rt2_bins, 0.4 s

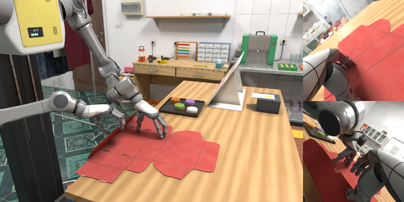R 475 -45 927, 34 25 -90, 74 53 43, 44, tips 14 24 133, 25 84 135, 6 84 135, -11 84 131. L 579 76 866, 3 0 -100, -100 -2 -3, 104, tips 9 10 133, 25 -113 135, 6 -114 135, -11 -113 131. Base. Camera 968 -759 1366, -38 85 -35, 91 41 -1

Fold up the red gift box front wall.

0 93 118 151 128 128 128 141 128 124 128 128 128 128 128 128 128 128 128 128 128 128 128 128 128 128 0 128 128 128 128 128 128 128 128 128 128 128 128 128 128 128
